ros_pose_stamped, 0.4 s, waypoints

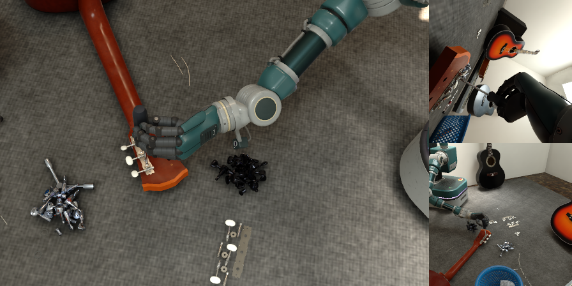R 597 -491 157, 63 -76 -13, 77 61 17, 18, tips 3 28 123, 21 61 125, 4 63 126, -13 64 123, -27 63 109. Camera 823 -87 1004, -34 -33 -88, -80 60 8
pose: {position: {x: 0.5968, y: -0.4913, z: 0.1570}, orientation: {x: 0.378, y: 0.649, z: -0.226, w: 0.620}}
gripper: {position: 0.0185}
thumb: {thumb_x: 0.0034, thumb_y: 0.0284, thumb_z: 0.1228}
index: {index_x: 0.0209, index_y: 0.0605, index_z: 0.1250}
middle: {middle_x: 0.0038, middle_y: 0.0632, middle_z: 0.1263}
ring: {ring_x: -0.0128, ring_y: 0.0640, ring_z: 0.1227}
little: {little_x: -0.0270, little_y: 0.0630, little_z: 0.1086}

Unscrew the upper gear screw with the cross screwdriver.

pose: {position: {x: 0.5931, y: -0.4927, z: 0.1549}, orientation: {x: 0.239, y: 0.688, z: -0.090, w: 0.679}}
gripper: {position: 0.0032}
thumb: {thumb_x: 0.0095, thumb_y: 0.0500, thumb_z: 0.1167}
index: {index_x: 0.0202, index_y: 0.0500, index_z: 0.1212}
middle: {middle_x: 0.0036, middle_y: 0.0563, middle_z: 0.1235}
ring: {ring_x: -0.0128, ring_y: 0.0609, ring_z: 0.1217}
little: {little_x: -0.0270, little_y: 0.0629, little_z: 0.1086}
